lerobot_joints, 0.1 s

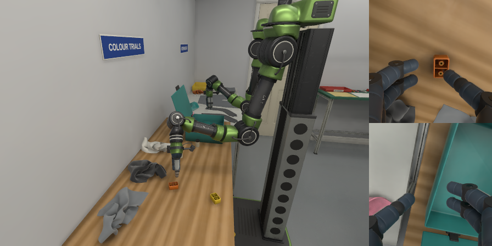R joints 27 -3 123 -26 -89 -144, 407 -440 1002, 0 -1 -100, -35 94 0, 42, tips 0 -30 145, 12 30 147, -12 29 147. L joints 16 7 101 -41 -104 -100, 469 404 941, 2 0 -100, -31 95 -1, 33, tips 0 26 146, 12 -24 147, -12 -24 147. Torso joints 719. Base. Camera 270 1124 1494, 20 -90 -38, -98 -21 0
{"right_j1.pos": 26.8, "right_j2.pos": -2.5, "right_j3.pos": 122.9, "right_j4.pos": -26.0, "right_j5.pos": -88.6, "right_j6.pos": -144.3, "right_grip.pos": 33, "right_thumb_x.pos": 0.0, "right_thumb_y.pos": -29.8, "right_thumb_z.pos": 145.3, "right_index_x.pos": 11.5, "right_index_y.pos": 29.8, "right_index_z.pos": 147.0, "right_middle_x.pos": -11.5, "right_middle_y.pos": 28.6, "right_middle_z.pos": 146.5, "left_j1.pos": 16.0, "left_j2.pos": 7.1, "left_j3.pos": 101.3, "left_j4.pos": -41.1, "left_j5.pos": -104.5, "left_j6.pos": -100.0, "left_grip.pos": 26, "left_thumb_x.pos": 0.0, "left_thumb_y.pos": 26.0, "left_thumb_z.pos": 145.5, "left_index_x.pos": 11.5, "left_index_y.pos": -24.1, "left_index_z.pos": 147.1, "left_middle_x.pos": -11.5, "left_middle_y.pos": -24.2, "left_middle_z.pos": 146.7, "t1.pos": 719.4, "forward.pos": 0.0, "left.pos": 0.0, "turn_left.pos": 0.0}

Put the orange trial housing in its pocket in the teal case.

{"right_j1.pos": 26.8, "right_j2.pos": -2.6, "right_j3.pos": 122.9, "right_j4.pos": -26.0, "right_j5.pos": -88.5, "right_j6.pos": -144.4, "right_grip.pos": 34, "right_thumb_x.pos": 0.0, "right_thumb_y.pos": -29.5, "right_thumb_z.pos": 145.2, "right_index_x.pos": 11.5, "right_index_y.pos": 29.8, "right_index_z.pos": 146.8, "right_middle_x.pos": -11.5, "right_middle_y.pos": 28.7, "right_middle_z.pos": 146.5, "left_j1.pos": 17.9, "left_j2.pos": 8.2, "left_j3.pos": 96.2, "left_j4.pos": -40.8, "left_j5.pos": -102.1, "left_j6.pos": -93.4, "left_grip.pos": 26, "left_thumb_x.pos": 0.0, "left_thumb_y.pos": 25.8, "left_thumb_z.pos": 145.5, "left_index_x.pos": 11.5, "left_index_y.pos": -23.4, "left_index_z.pos": 146.6, "left_middle_x.pos": -11.5, "left_middle_y.pos": -23.4, "left_middle_z.pos": 146.5, "t1.pos": 719.4, "forward.pos": 0.0, "left.pos": -0.1, "turn_left.pos": 0.0}
